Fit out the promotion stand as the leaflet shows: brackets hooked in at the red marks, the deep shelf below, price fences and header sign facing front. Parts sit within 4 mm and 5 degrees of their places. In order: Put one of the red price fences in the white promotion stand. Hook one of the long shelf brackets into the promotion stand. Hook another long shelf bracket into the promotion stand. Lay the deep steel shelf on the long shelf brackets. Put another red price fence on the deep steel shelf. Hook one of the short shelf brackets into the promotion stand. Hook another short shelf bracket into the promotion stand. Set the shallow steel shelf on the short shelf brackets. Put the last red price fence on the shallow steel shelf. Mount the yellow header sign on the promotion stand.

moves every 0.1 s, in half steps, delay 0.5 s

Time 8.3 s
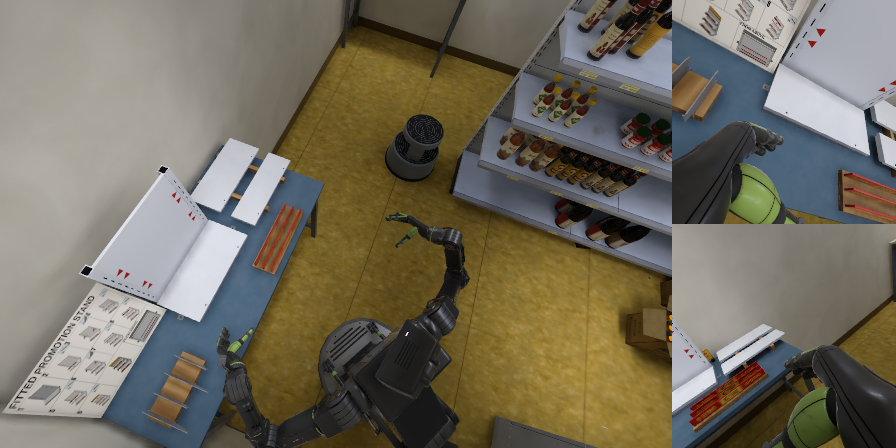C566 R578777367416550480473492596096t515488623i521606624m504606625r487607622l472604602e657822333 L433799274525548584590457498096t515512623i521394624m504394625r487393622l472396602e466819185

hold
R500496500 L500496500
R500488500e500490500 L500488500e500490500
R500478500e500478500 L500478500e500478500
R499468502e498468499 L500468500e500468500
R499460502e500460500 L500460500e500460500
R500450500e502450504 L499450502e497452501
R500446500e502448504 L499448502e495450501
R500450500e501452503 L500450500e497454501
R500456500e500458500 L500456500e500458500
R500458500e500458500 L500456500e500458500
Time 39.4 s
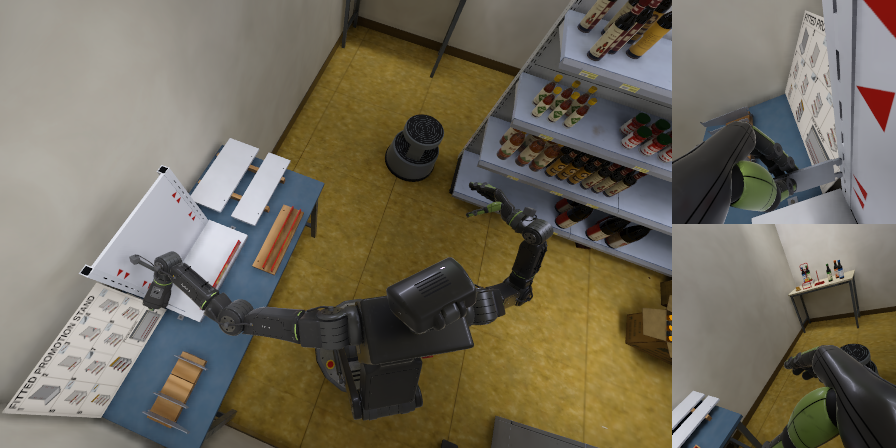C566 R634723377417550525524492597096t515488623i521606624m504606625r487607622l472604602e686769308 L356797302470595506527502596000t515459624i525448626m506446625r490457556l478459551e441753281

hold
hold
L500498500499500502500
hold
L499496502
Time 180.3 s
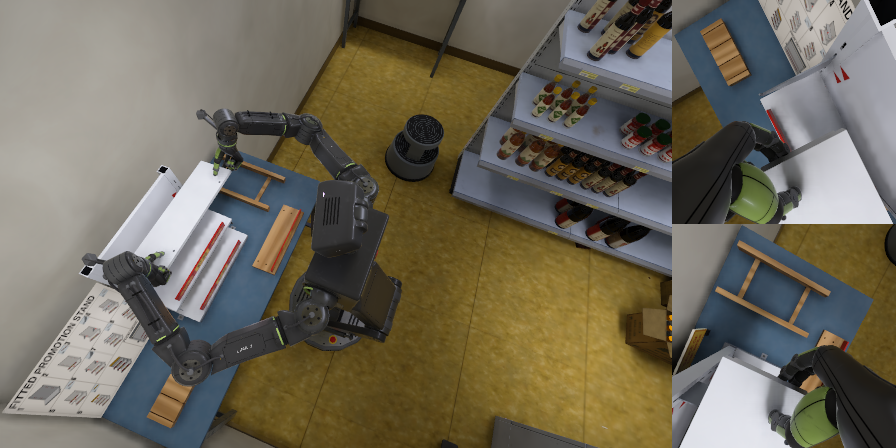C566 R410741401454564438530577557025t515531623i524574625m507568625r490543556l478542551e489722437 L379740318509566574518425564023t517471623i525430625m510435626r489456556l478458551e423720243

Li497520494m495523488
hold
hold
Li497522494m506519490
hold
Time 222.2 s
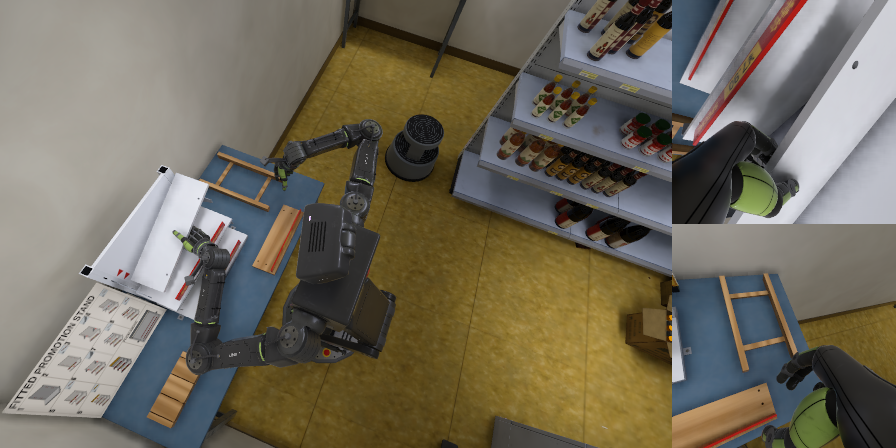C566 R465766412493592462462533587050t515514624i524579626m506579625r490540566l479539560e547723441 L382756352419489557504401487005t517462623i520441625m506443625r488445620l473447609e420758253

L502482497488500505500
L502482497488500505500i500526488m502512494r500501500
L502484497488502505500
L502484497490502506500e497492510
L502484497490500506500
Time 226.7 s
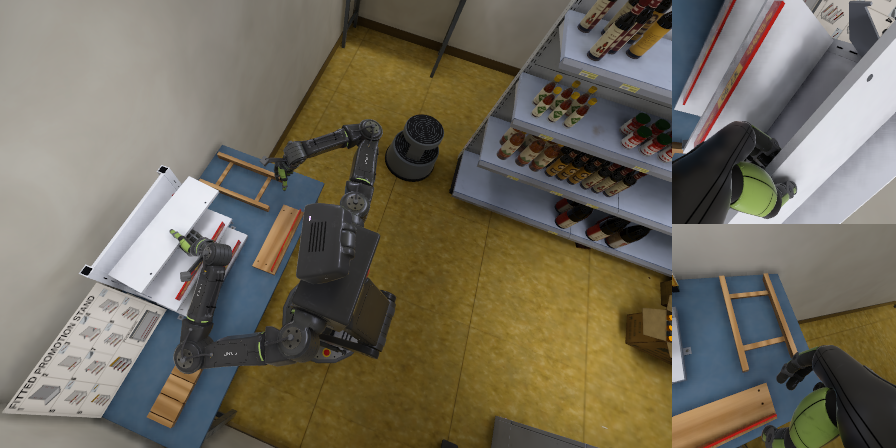C566 R466766412493592462462533587050t515514624i524579626m506579625r490540566l479539560e547723441 L385743346420494559513401507005t514462623i522441626m504443625r487445621l472446609e416748254

L489504496500494500500
L489506498
L491506499502496501500
Lt503461478
hold
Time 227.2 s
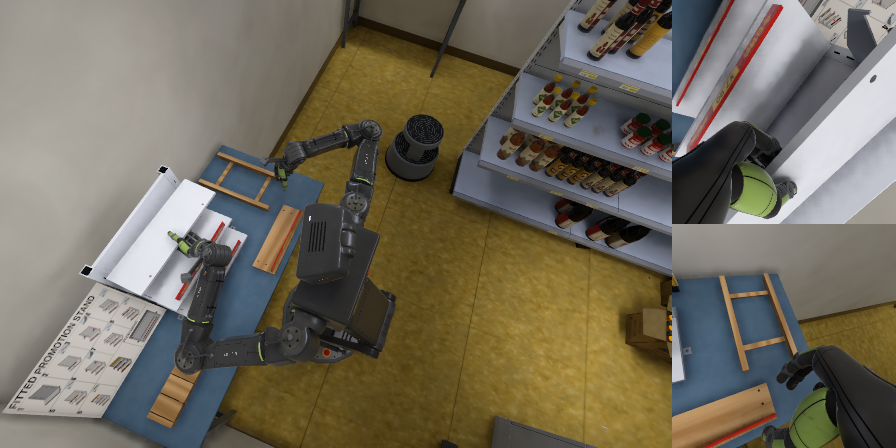C566 R466766412493592462462533587050t515514624i524579626m506579625r490540566l479539560e547723441 L382744344417492555515401508005t514463623i522441626m504443625r487444621l472446609e416749254

Ll501501499
L501496498
hold
hold
L499498497501500498500t502461478i497526487l502501500
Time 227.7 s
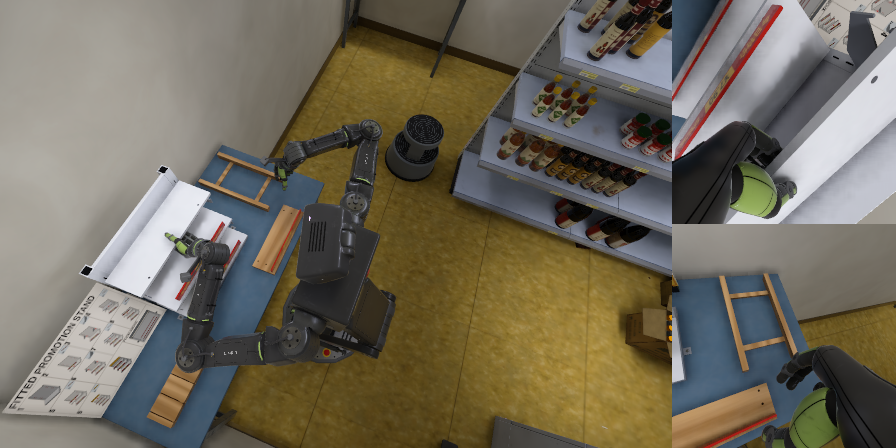C566 R465766412493592462462533587050t515514624i524579626m506579625r490540566l479539560e547723441 L380746344415492552514401508005t514463623i522441626m504442625r487444621l472446609e416749255

L496502500
L493504500502500497500
L493504500500500496500
L494506499
L497506498501502498500
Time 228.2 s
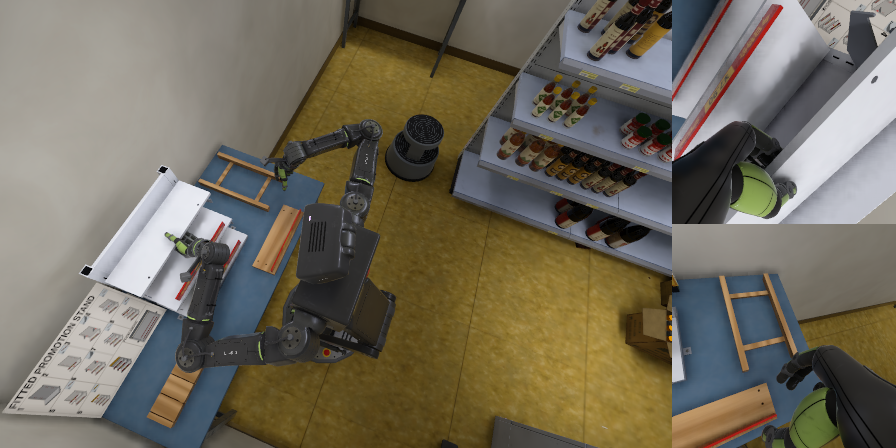C566 R466766412493592462462533587050t515514624i524579626m506579625r490540566l479539560e547723441 L380746344415492552514401508006t514463623i522441626m504443625r487444621l473446609e416749255

L497508498
L497506498
L499504497t501461478m501514494l499501500
hold
hold
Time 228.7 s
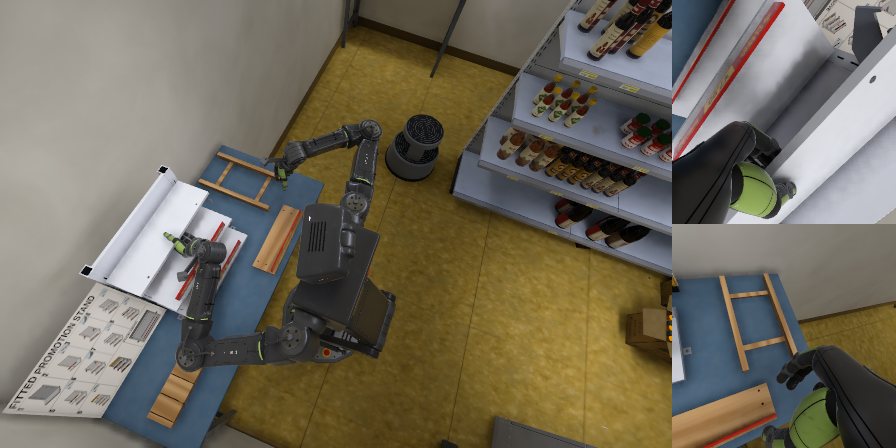C566 R465766412493592462462533587050t515514624i524579626m506579625r490540566l479539560e547723441 L378749345415495552511401508006t513463623i521441626m504443625r487444621l474447609e416750255

hold
L502498497
L502502497
L503504495m502514493l501500500
L502504497
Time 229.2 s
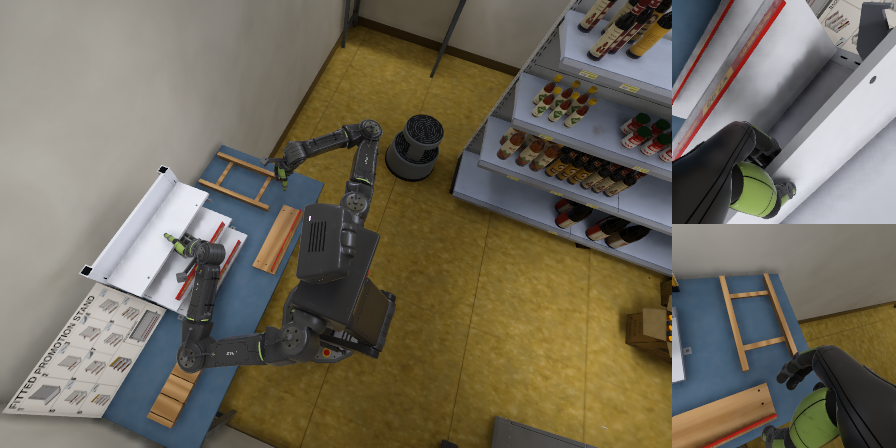C566 R465766412493592462462533587050t515514624i524579626m506579625r490540566l479539560e547723441 L377751345415496553510401508005t512463623i521441626m503443626r487444621l473447609e417751254

L502504497
L501506498502498504500
L502506497
L502506497502500504500
L502504497
L502504497501500503500
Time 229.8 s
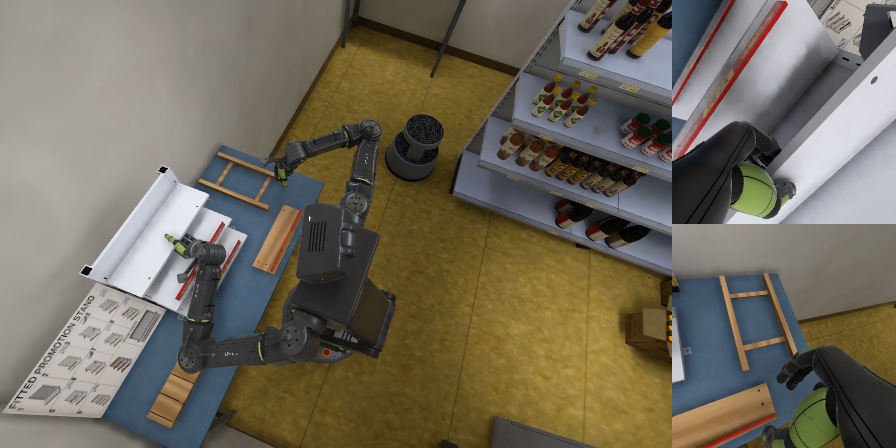C566 R465766412493592462462533587050t515514624i524579626m506579625r490540566l479539560e547723441 L377753345415496553510401508006t513463623i521441625m505443626r487444621l474446609e417752254

L501502498501500503500
L500502496501500503500t500461477m499513493r501505498l501502499
L500500496501500503500
hold
hold
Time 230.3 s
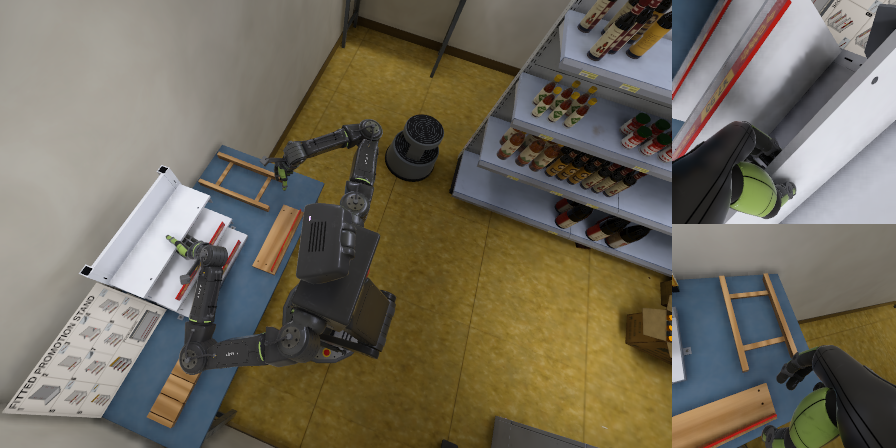C566 R466766412493592462462533587050t515514624i524579626m506579625r490540566l479539560e547723441 L377755345415493553512401507006t513463623i521441625m506443626r487444621l474446610e418753253

L502500497t499479491i499513495m501507497r500502499l500500499
Lt501500500i500500501m501500500r499500500l500499500
Lt500502500i500498500m500498500r500498500l500498500
Lt500503500i500496500m500496500r500495500l500495501
Lt500509500i500490499m500490500r501490500l499486501
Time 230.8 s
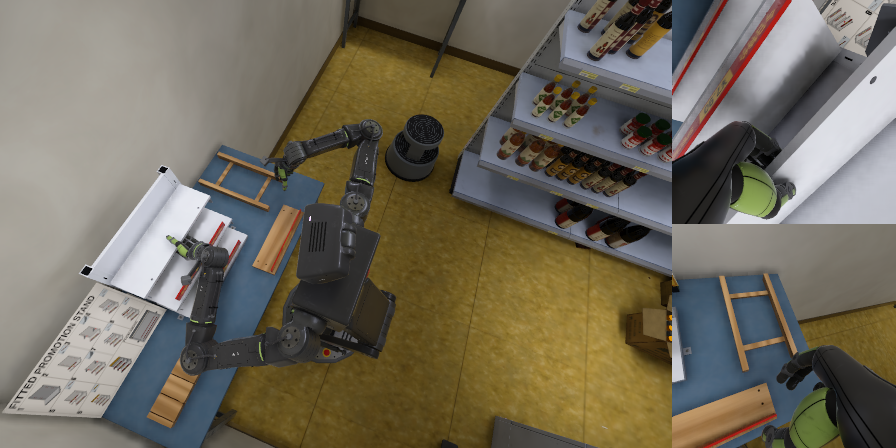C566 R466766412493592462462533587050t515514624i524579626m506579625r490540566l479539560e547723441 L377755345415492553513401506006t512463624i521441625m504443625r488445621l474447609e418754252

Lt501516500i500485499m500486500r500485500l499486501
Lt502512500i500491500m500490500r500489500l500490500
Lt502505500r500493500l500492499
Ll500494499
L501498498i500501500
hold
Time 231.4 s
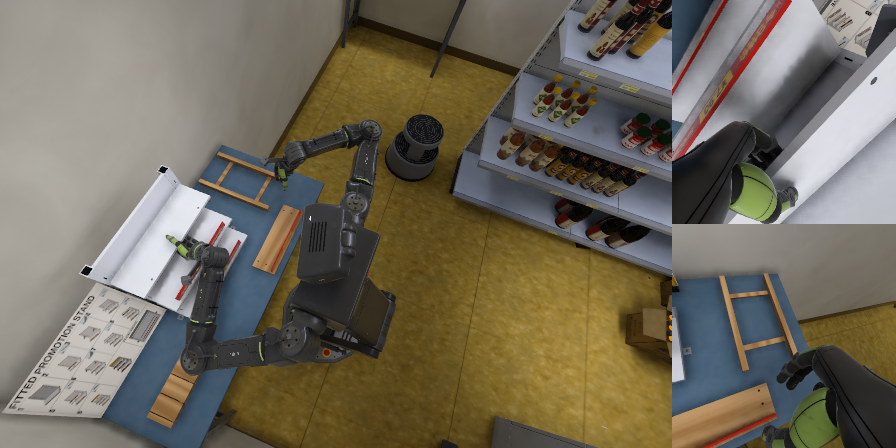C566 R466766412493592462462533587050t515514624i524579626m506579625r490540566l479539560e547723441 L377756345415492553514401506027t513474624i521431625m504432625r488434621l473434610e418754252

hold
hold
R497510494500496500500t500512500i500488500m500488500 L517498487501502498500
R491524488502490501500 L531498474503504499500
R485538482501484503500t500511500i500487500m500488500 L541498466504506500500
R482548478502480504500t500503500 L544498461505508499500
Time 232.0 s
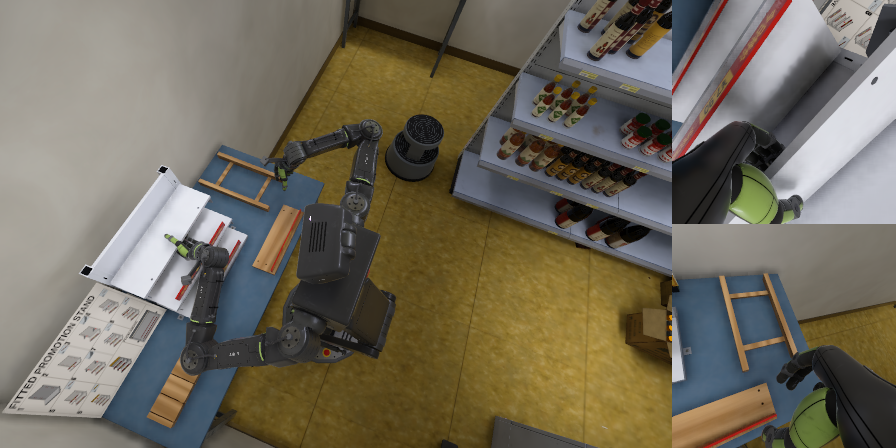C566 R466766412493592462462533587050t515514624i524579626m506579625r490540566l479539560e547723441 L377756345415492553514401506036t515479624i521428625m504428625r488427621l473426609e418754252

R480562475502476504500t500503500m500496500 L547498451506512497500
R478568471501474505500t500501500m500499500 L543498442509512496500
R480572467500472507500t501508498i499496498m500496498r500500499l500501499 L538498427516510493500
R482572467502472508500t500503500i500500499m500499500r499500500l500501500 L529500418522506490500
R488574465501472510500i500501500m500501500e481516501 L516502412528498488500
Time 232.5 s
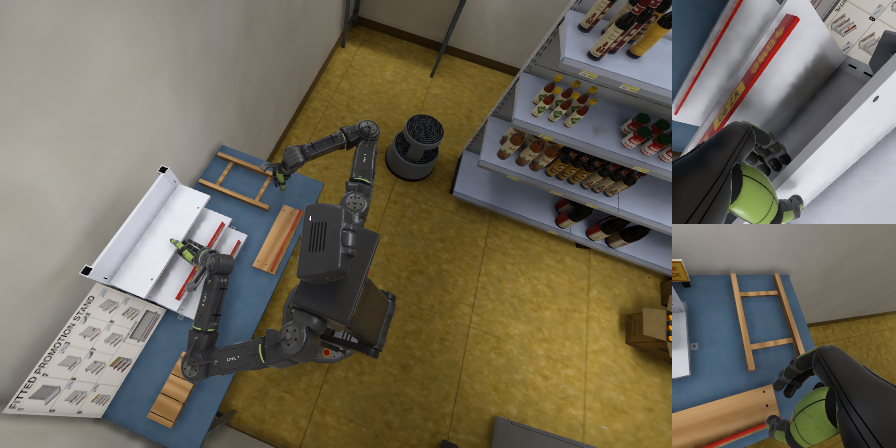C566 R463774409496593462453532582024t515526625i524565626m506565625r490540566l479539560e545725441 L385756339418491556513401503036t515479624i521428625m504428625r488427621l473426609e420755245

R493572464501474510500m500502501 L502502413531492486500
R501570462500474512500 L493502415532490484500
R510572459498476515500 L493502415533490487500
R521568456500476516500 L490502413533490487500
R527562453503478518500l500499500 L486502413533490487500
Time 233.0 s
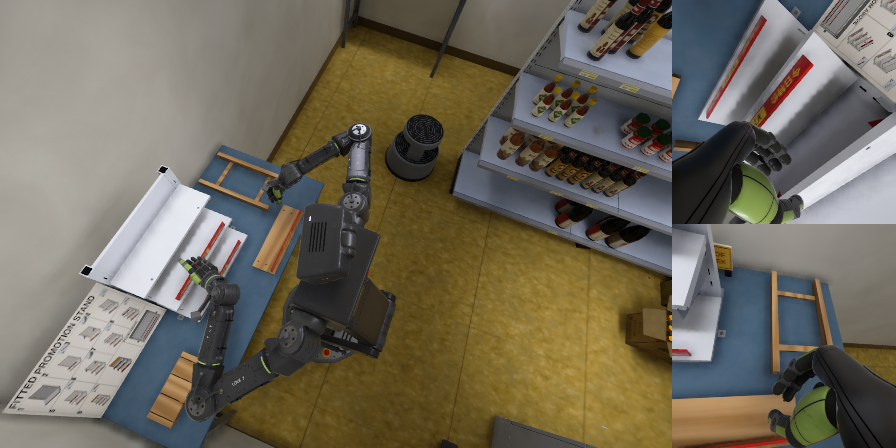C566 R457794401501593463432527568018t515530624i524563625m506563625r490540566l479540560e539730442 L393756320420488559505401486036t515479624i521428625m504428625r488427621l473426609e431752218

R531556451505480519500 L478500411532490489500
R532552452506480517500 L476500414532492489500
R529544457504482516500 L477502420531492490500
R528538463505486515500 L480504426529492489500
R523526472506490510500 L486502441524494491500e540476486
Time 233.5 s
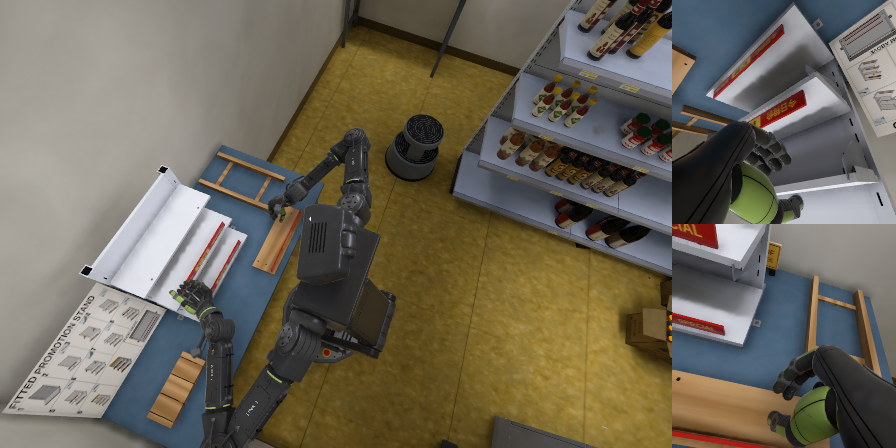C566 R460812390497593464415517550019t515530625i524564625m506564625r490540566l479539560e538737441 L390757296413483546494410456036t515479624i521428625m504428625r488427621l473426609e451736194

R516516479505494507500 L488500456516496493500
R509508489501496505500 L494500478508498498500
L500500493503498499500
hold
L501498503
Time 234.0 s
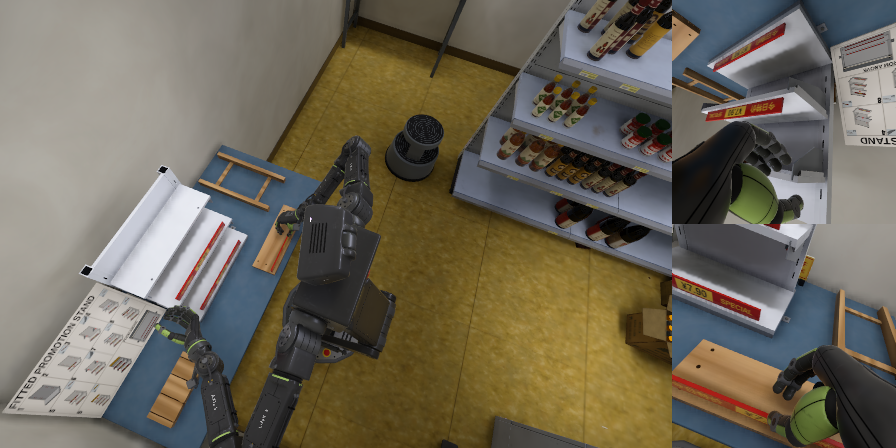C566 R467823380490594467408504539019t515530625i524564625m506564625r490540566l478539560e539745439 L384758276408481535490424435036t515479624i521428625m504428625r488427621l473426609e463718187

hold
hold
hold
hold
R501500503 L501500503
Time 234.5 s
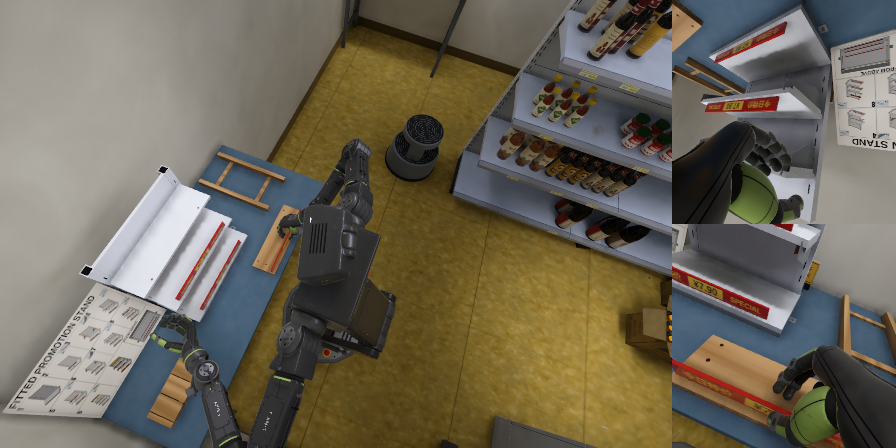C566 R468825378488594468407501536019t515530625i524564625m506564625r490540566l478539560e540747439 L383758272407481533490428431036t515479624i521428625m504428625r488427621l473426609e467717186

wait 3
R500510500502500501500
R497524501
R496532500
R498532499
R500528500e486512496
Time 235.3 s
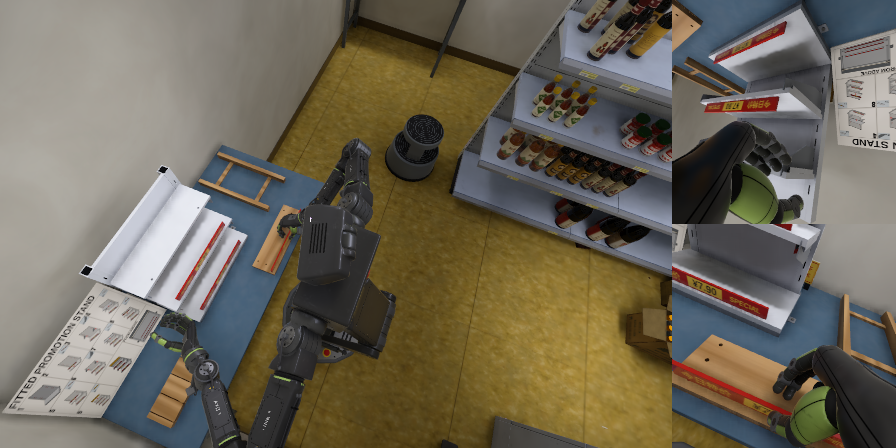C566 R468825378488594468407501536019t515530625i524564625m506564625r490540566l478539560e540747439 L383759272407481533490428431036t515479624i521428625m504428625r488427621l473426609e467717186

R502522501
R500512500
hold
hold
Rt500506500i500496500m500495500
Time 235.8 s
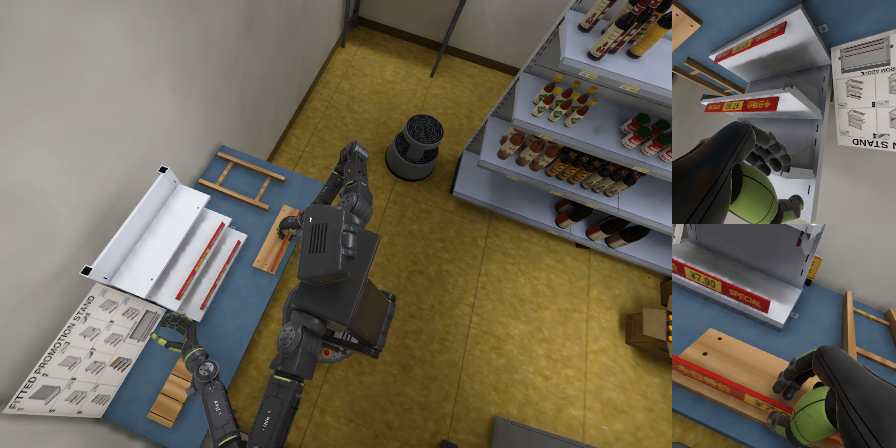C566 R467832378488594468407500536019t515530625i524564625m506564625r490540566l478539560e537751438 L383759272407481533490428431036t515479624i521428625m504428625r488427621l473426609e467717186

R502498501
Rt500505500i500495500m500495500
Rt500505500i500495500m500495500
Rt500505500i500495500m500495500
Rt500505500i500495500m500494500
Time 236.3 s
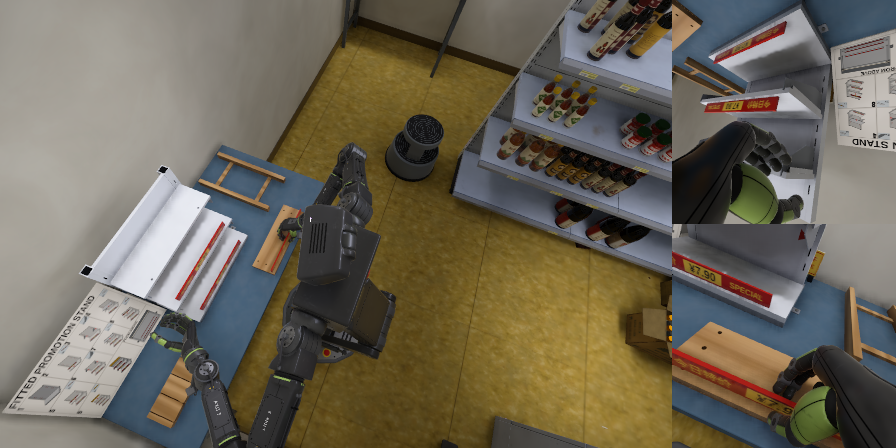C566 R467835378488594468407500536017t515531625i524563625m506563625r490540566l478539560e536752437 L383758272407481533490428431036t515479624i521428625m504428625r488427621l473426609e467717186

Rt500501499m500499499
Rt501509497i499497499m500496498r501500499l501500499
Rt502517494i498494497m499493496r500500497l501500497
Rt502522491i498492496m499490495r500500497
Ri498491496r500500497l501500497
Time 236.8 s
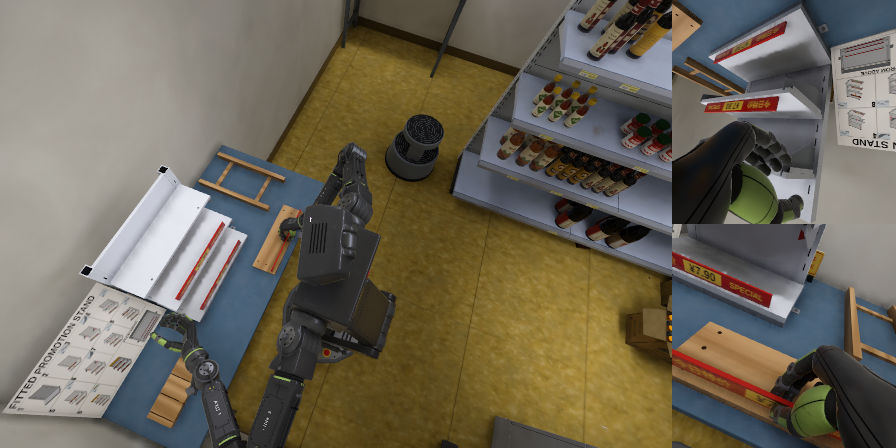C566 R467835378488594468407500536004t515538625i524556626m506556626r490540566l478539560e536752437 L383758272407481533490428431036t515479624i521428625m504428625r488427621l473426609e467717186

Rt502520492i498490496m499489495r500500497l501501497
hold
Rr500500497l500500498
Rl500500498
R502496501r500501497l500500498
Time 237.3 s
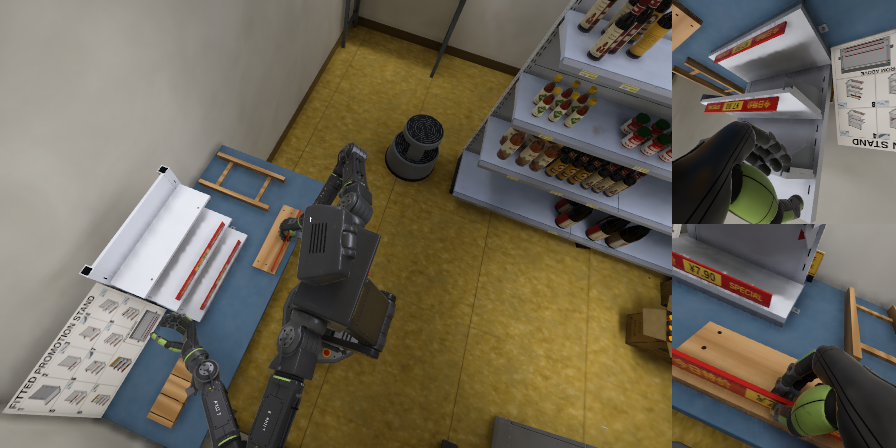C566 R467835378488594468407500536001t515540624i524556625m506556626r490540563l479539557e536752437 L383759272407481533490428431036t515479624i521428625m504428625r488427621l473426609e467717186

R502486501
R500472500r500501498l500501498
R500456500
R497442501
R475434495r499501499l500501499
R449434489501500503500
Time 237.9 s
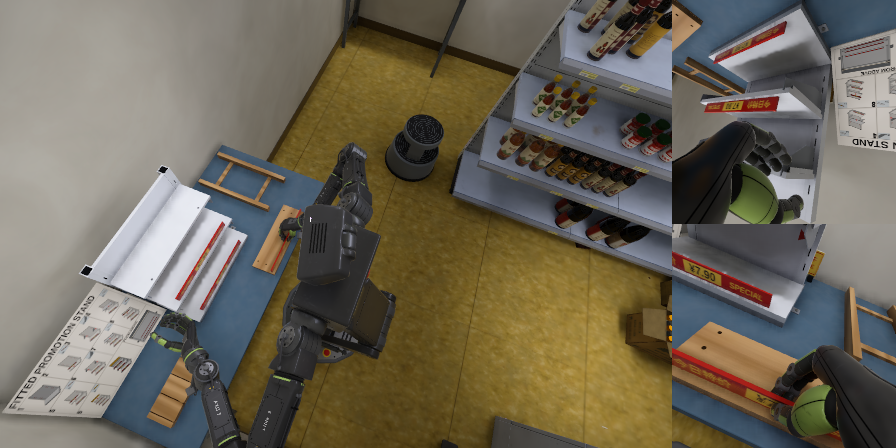C566 R467834378488594468407500536001t515540624i524556625m506556626r490541558l479540553e537751437 L383759272407481533490428431036t515479624i521428625m504428625r488427621l473426609e467717186

R423448481501500503500
R406460478502502504500r500502499e414516492
R406456471502502504500e407512490
R413444466501502505500e411504486
R425432461501504505500e415498483
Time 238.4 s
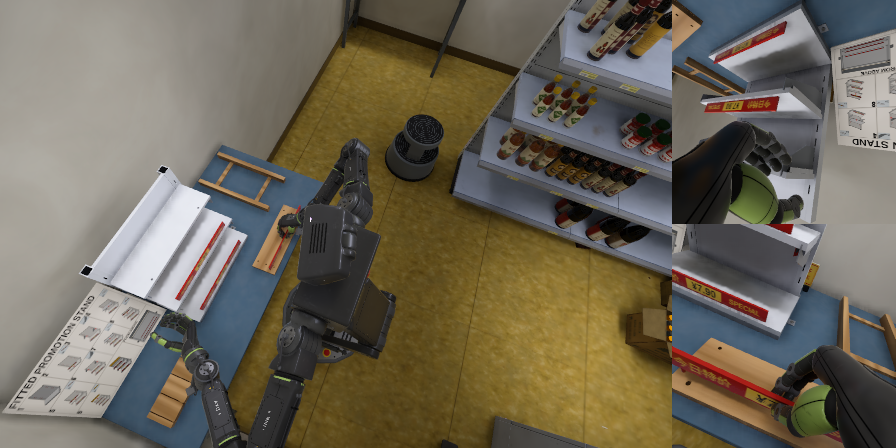C566 R465823378487594469407500536001t515540624i524556625m506555626r490541557l478541551e538747439 L383758272407481533490428431036t515479624i521428625m504428625r488427621l473426609e467717186

R432424458502504504500e413490479
R439420458502504504500e415484476
R443416458502504504500
R448412458502502504500
R451412458503502502500
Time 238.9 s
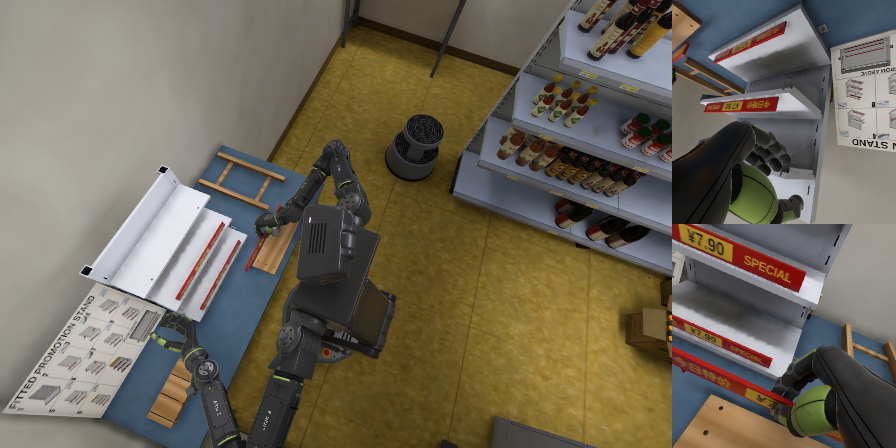C566 R443810371484594470407496537001t515540624i524556625m506555626r490543555l478541550e517749437 L383759272407482533490428431036t515479624i521428625m504428625r488427621l473426609e467717186

R449412461503502502500e424458460
R446412462502502504500e430450462
R443414467501502503500
R442416469
R439414474
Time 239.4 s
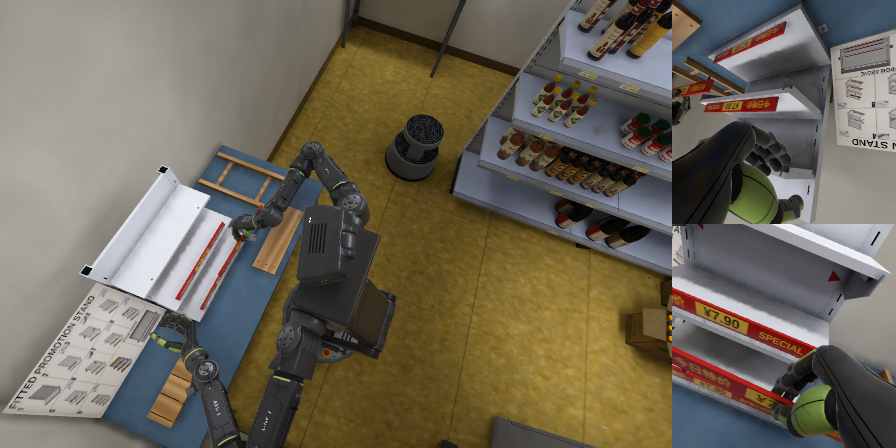C566 R424786359480594473409492540001t515540624i524556625m506555626r490543555l478541550e491743429 L383759272407481533490428431036t515479624i521428625m504428625r488427621l473426609e467717186

R437414477499500502500
R434416483
R430418485497498501500e465450457
R433428489
R436438491497498501500
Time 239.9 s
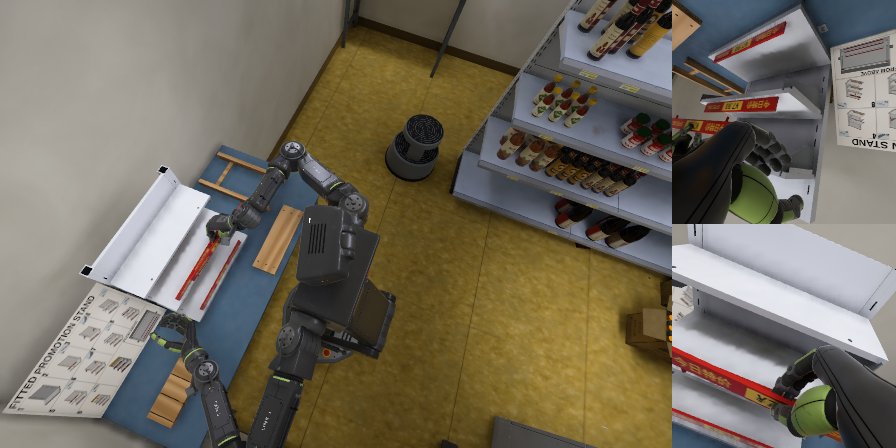C566 R408764349479594475409491541001t515540624i524556625m506555626r490543555l478541550e475730418 L383759272407481533490428431036t515479624i521428625m504428625r488427621l473426609e467717186

R451464493
R468486495499498502500
R487498499
hold
hold
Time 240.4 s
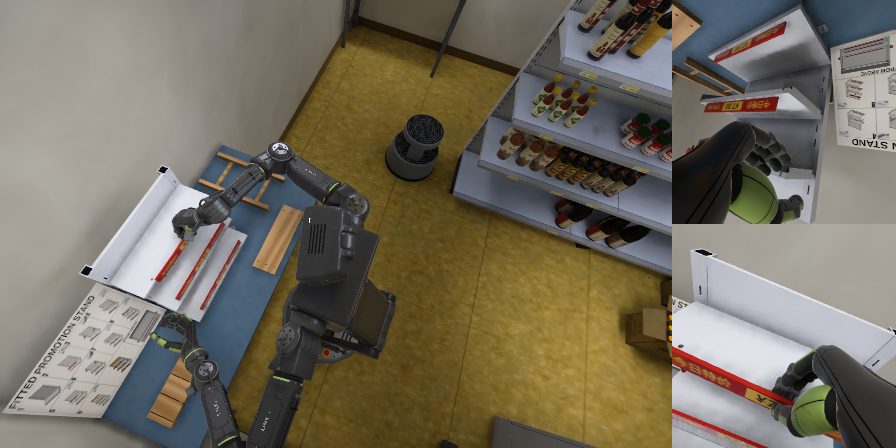C566 R390743344480594473409492540001t515540624i524556625m506555626r490543555l478541550e466719407 L383759272407481533490428431036t515479624i521428625m504428625r488427621l473426609e467717186

hold
hold
hold
Rt501519492m499489494
R505498503
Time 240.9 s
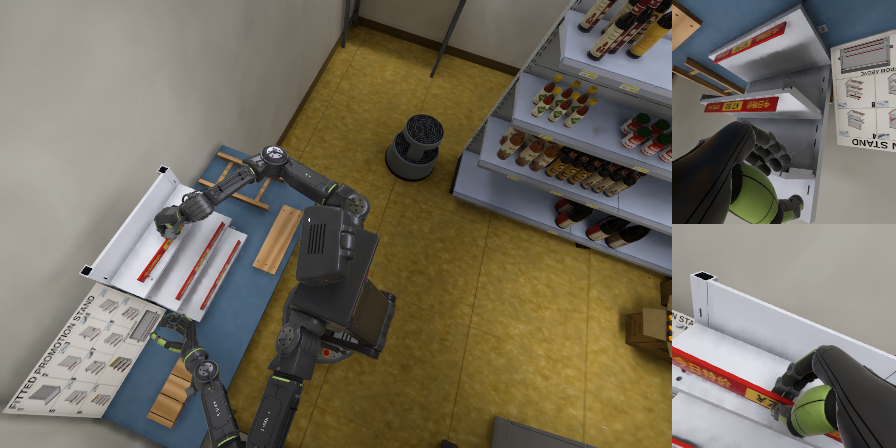C566 R383740343480594472408492539001t515540624i524556625m506555626r490543555l478541550e464719404 L383759272407481533490428431036t515479624i521428625m504428625r488427621l473426609e467717186

hold
hold
hold
R501500498498498496500
R499504495496494495500
R497504494498492496500
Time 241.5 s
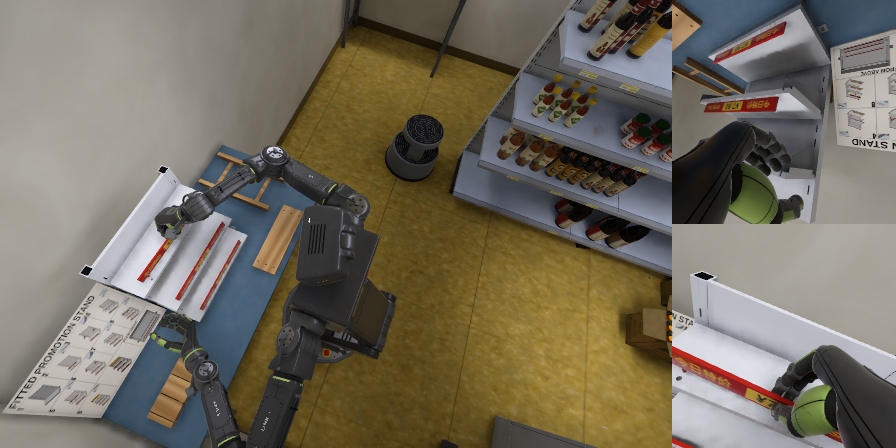C566 R383741343480594472408492539001t515540624i524555625m505555625r490543555l478541550e464719404 L383759272407481533490428431036t515479624i521428625m504428625r488427621l473426609e467717186

R498504496498494496500
R501502498498496496500
hold
hold
hold
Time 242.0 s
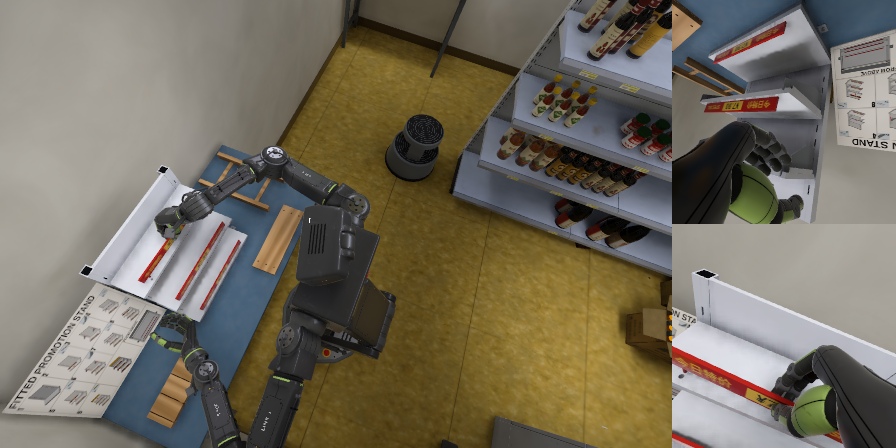C566 R383741343482594470408494538001t515540624i524555625m505555625r490543555l478541550e464719404 L383759272407481533490428431036t515479624i521428625m504428625r488427621l473426609e467717186

hold
R501498503
R501500503502502501500
R503504502
R504506500500500500500
R503508502
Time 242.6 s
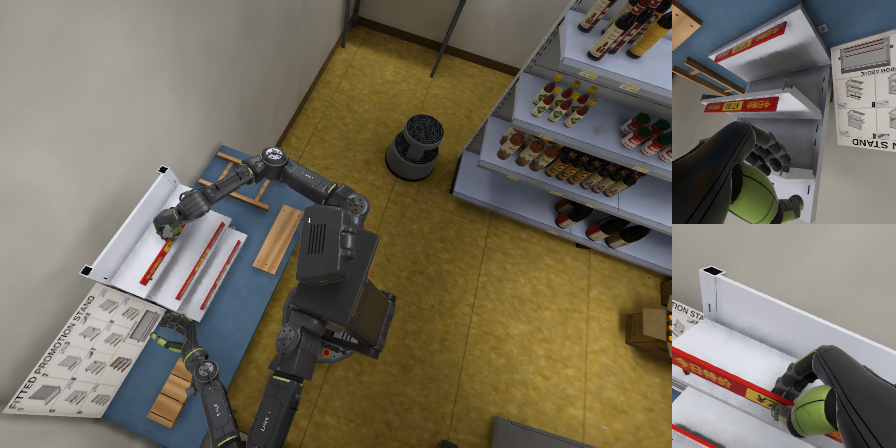C566 R383742342485594469406497535001t515540624i524555625m505555625r490543555l478541550e463720403 L383759272407481533490428431036t515479624i521428625m504428625r488427621l473426609e467717186

R503510502
R503510502
R503508502
R502508501
R503506499
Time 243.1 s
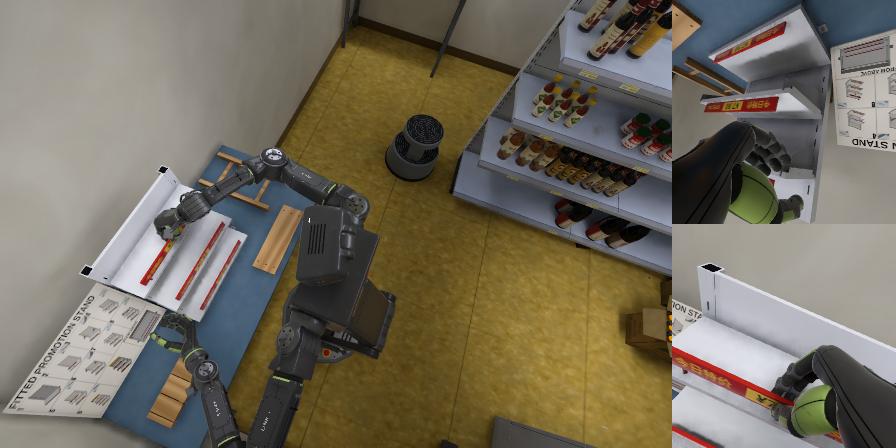C566 R382744342485594469406497535001t515540624i524555625m505555625r490543555l478541550e463720403 L383759272407481533490428431036t515479624i521428625m504428625r488427621l473426609e467717186

hold
hold
R502504501t501519493i498489496
hold
R502498501500500500500
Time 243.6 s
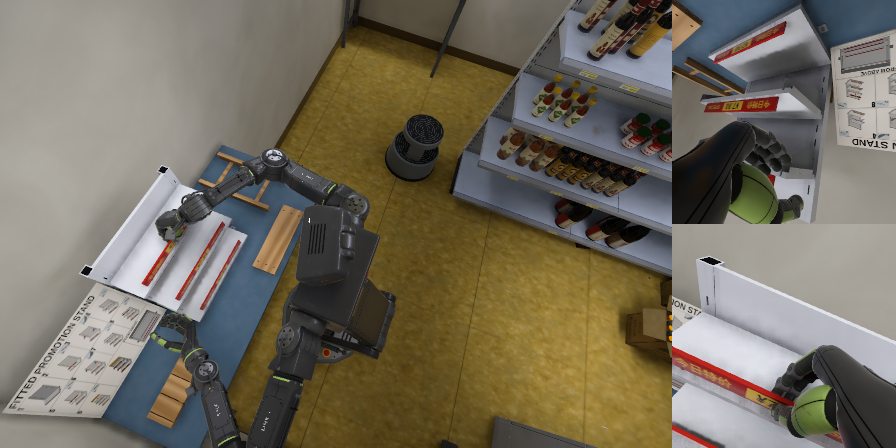C566 R382746342485594469406496535001t515540624i524555625m505555625r490543555l478541550e463722403 L383759272407481533490428431036t515479624i521428625m504428625r488427621l473426609e467717186

hold
hold
hold
R503498502
hold
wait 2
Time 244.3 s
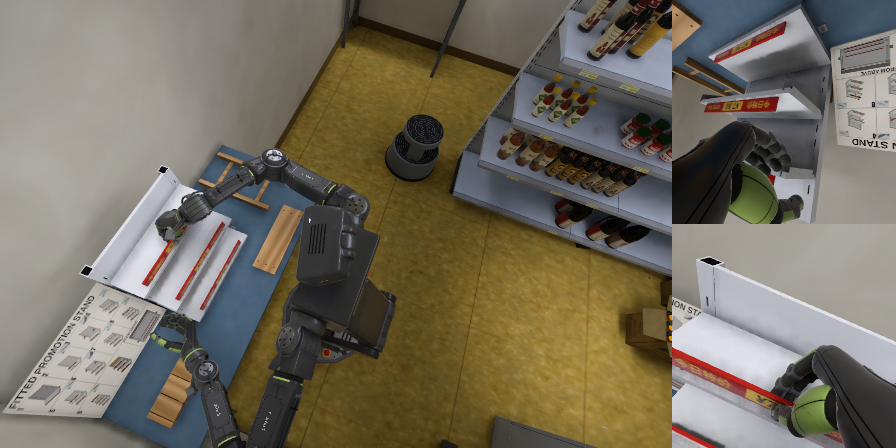C566 R382746342485594469406496535001t515539624i524555625m505555625r490543555l478541550e463722403 L383759272407481533490428431036t515479624i521428625m504428625r488427621l473426609e467717186

Rt501514495i498493497m500493497
R504502500t500504499i499498499m500498499
R504504500t500499500i500501500m500501500
Rt500496500i500503500m500503500
Rt500494500i500505500m500505500
Rt500490500i500510500m500510500r500499502l500500503
Rt500493500i500507500m501507500r500498506l501497504
Rr500498504l501498506
Rr500498506l500499503
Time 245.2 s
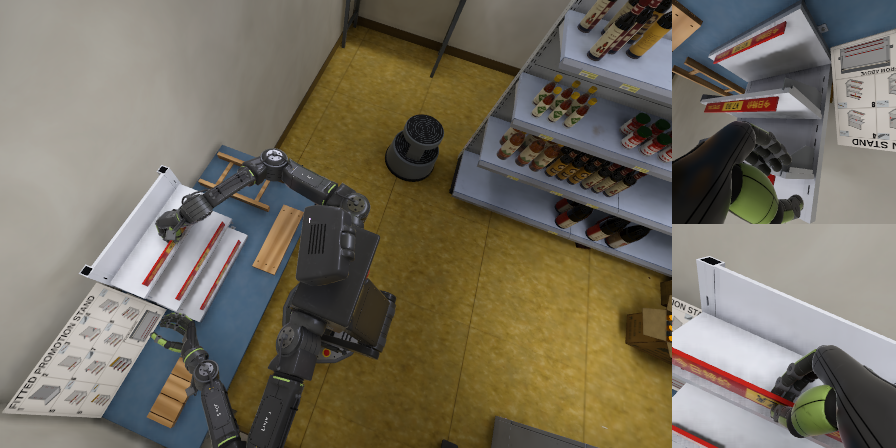C566 R382747342485594469406496535005t515537625i524557625m505557625r490543555l478541550e463723403 L383759272407481533490428431036t515479624i521428625m504428625r488427621l473426609e467717186

Rr500499505l500500502
Rr500499505l500500502
Rr500500502l501499502
Rt500501500r500500501l501500502
Rl501500502
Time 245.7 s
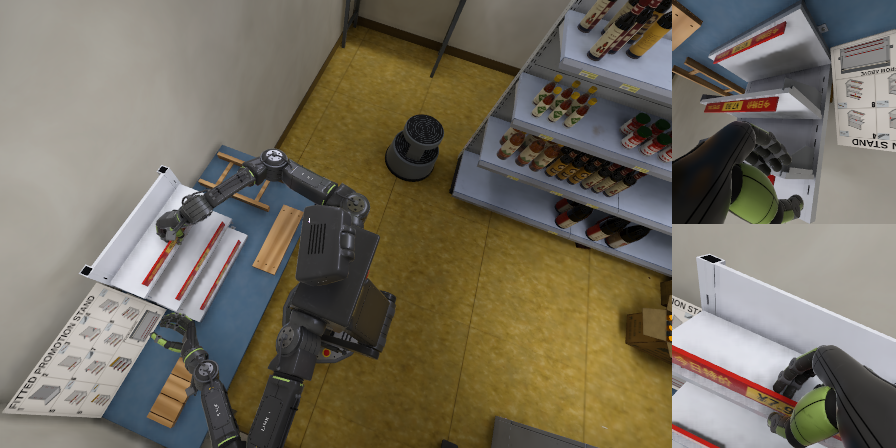C566 R382747342485594469406496535022t514528625i524565625m506565625r490541560l479539556e463723403 L383759272407481533490428431036t515479624i521428625m504428625r488427621l473426609e467717186

hold
Rl500500501
R503494502
R503484502
R502472501
R503456499
R505444507t500497500i500502500m500502500
R509444533497500501500
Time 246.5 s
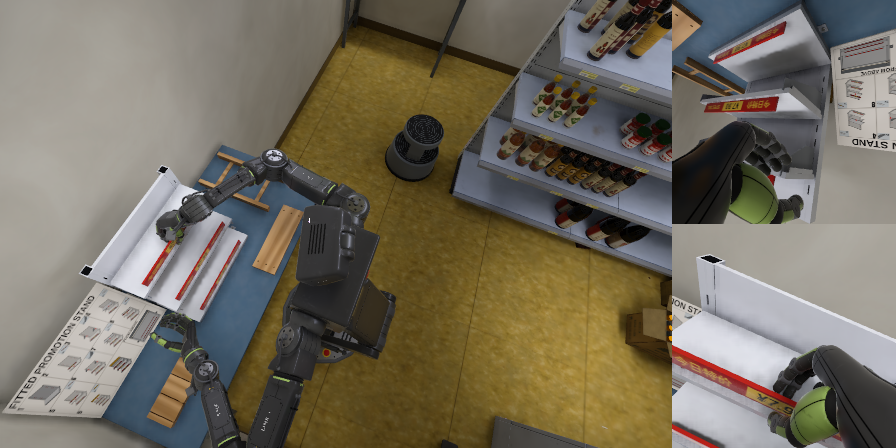C566 R382747342485594469406496535021t515529625i524565625m506565625r490540566l479539560e463723403 L383759272407481533490428431036t515479624i521428625m504428625r488427621l473426609e467717186

R514454564496502500500m500502500
R518474589493502500500 L502496504
R521494604490502501500e546510564
R523508608490500501500
R525512605492500502500
